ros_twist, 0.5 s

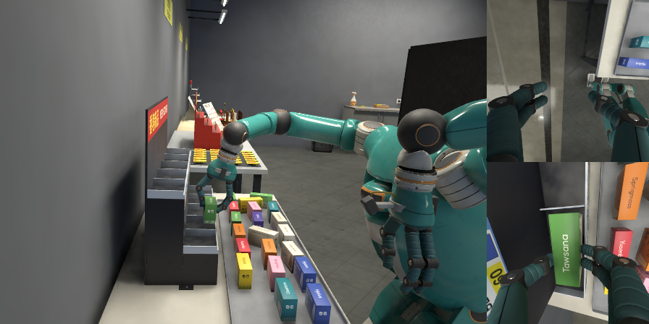R 603 -147 900, 27 1 -96, -96 0 -27, 33, tips 0 -24 145, 12 26 146, -12 26 146. L 302 437 992, 0 0 -100, 1 -100 0, 62, tips 0 40 145, 12 -39 146, -12 -39 146. Base. Camera 638 997 1293, -11 -97 -21, -99 10 6

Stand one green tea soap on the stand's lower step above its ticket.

right_twist: {linear: {x: 0.006, y: -0.006, z: -0.058}, angular: {x: -0.09, y: 0.10, z: 0.00}}
right_gripper: {position: 0.018}
right_thumb: {thumb_x: 0.000, thumb_y: -0.004, thumb_z: 0.002}
right_index: {index_x: 0.000, index_y: 0.002, index_z: -0.001}
right_middle: {middle_x: 0.000, middle_y: 0.002, middle_z: 0.001}
left_twist: {linear: {x: 0.000, y: 0.000, z: 0.000}, angular: {x: 0.00, y: 0.00, z: 0.00}}
left_gripper: {position: 0.062}
left_thumb: {thumb_x: 0.000, thumb_y: 0.000, thumb_z: 0.000}
left_index: {index_x: 0.000, index_y: 0.000, index_z: 0.000}
left_middle: {middle_x: 0.000, middle_y: 0.000, middle_z: 0.000}
cmd_vel: {linear: {x: 0.000, y: 0.000}, angular: {z: 0.000}}
